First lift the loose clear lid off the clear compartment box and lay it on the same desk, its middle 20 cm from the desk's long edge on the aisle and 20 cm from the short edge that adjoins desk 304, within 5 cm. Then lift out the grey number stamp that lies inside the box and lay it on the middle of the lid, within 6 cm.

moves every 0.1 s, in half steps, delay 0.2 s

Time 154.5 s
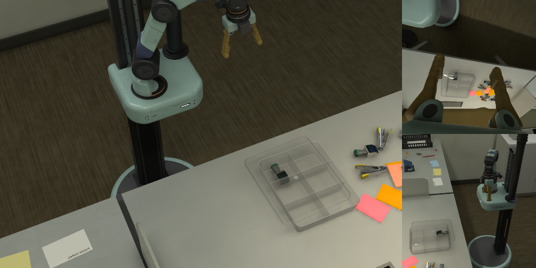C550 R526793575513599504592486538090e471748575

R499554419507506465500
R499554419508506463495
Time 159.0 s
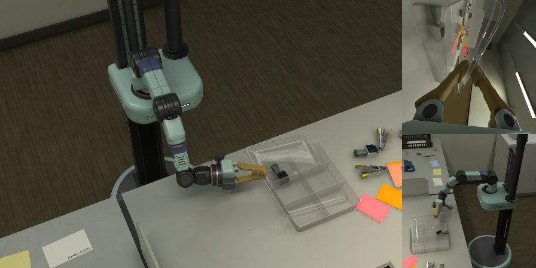C550 R541836497599505509505400500002e471795523

R499484502
R500494500
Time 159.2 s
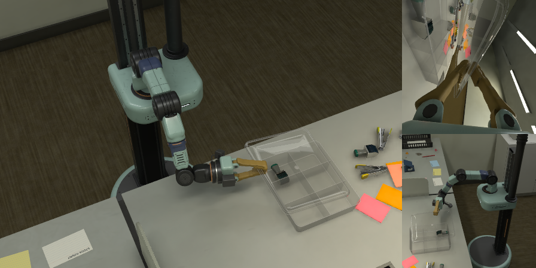C550 R540831497600500509500400500002e470793523

hold
hold
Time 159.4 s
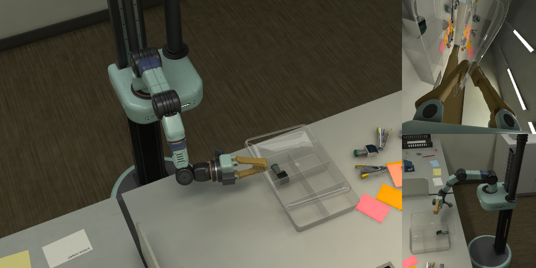C550 R540829497599497510497400500002e470793523

hold
R481500495500504500500
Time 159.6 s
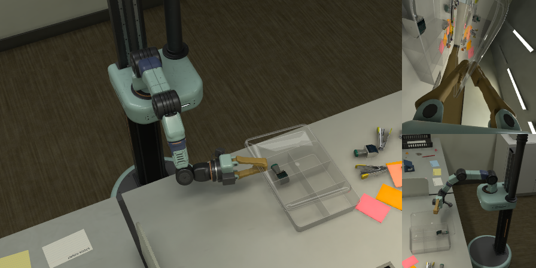C550 R540829497599497510497400500002e470793523

R460502489502506501500
R433502482500510503500
R413502476499514504500
